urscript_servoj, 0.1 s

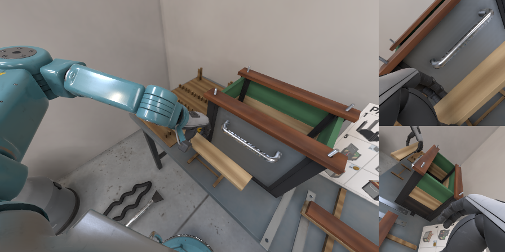R joints 78 93 -44 88 120 -90 -48, 405 -501 339, 0 0 -100, 64 77 0, 60, tips 15 9 125, 23 84 125, 6 84 125. L joints 103 46 -100 134 50 -67 71, 439 101 175, 0 -1 -100, -89 46 0, 47, tips 16 -16 124, 24 -78 125, 7 -78 125. Torso joints 235. Base. Head 20 49. Camera 172 27 558, 62 23 -75, 35 -94 0
servoj([1.3650, 1.6277, -0.7643, 1.5389, 2.0954, -1.5745, -0.8440]) # right
rq_move(96) # right
set_thumb([0.015, 0.009, 0.125]) # right
set_index([0.023, 0.084, 0.125]) # right
set_middle([0.006, 0.084, 0.125]) # right
servoj([1.7938, 0.8029, -1.7441, 2.3465, 0.8692, -1.1739, 1.2380]) # left
rq_move(130) # left
set_thumb([0.016, -0.016, 0.124]) # left
set_index([0.024, -0.078, 0.125]) # left
set_middle([0.007, -0.078, 0.125]) # left
set_torso([0.235])
set_base([0.000, 0.000, 0.0000])
set_head([0.3531, 0.8503])

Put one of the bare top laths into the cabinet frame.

servoj([1.3580, 1.6297, -0.7739, 1.5410, 2.0971, -1.5625, -0.8507]) # right
rq_move(95) # right
servoj([1.9057, 0.7851, -1.6715, 2.3272, 1.0553, -1.2156, 1.1917]) # left
rq_move(169) # left
set_thumb([0.016, -0.032, 0.121]) # left
set_index([0.023, -0.069, 0.124]) # left
set_middle([0.007, -0.070, 0.123]) # left
set_torso([0.239])
set_base([0.000, 0.000, -0.0001])
set_head([0.3512, 0.8506])
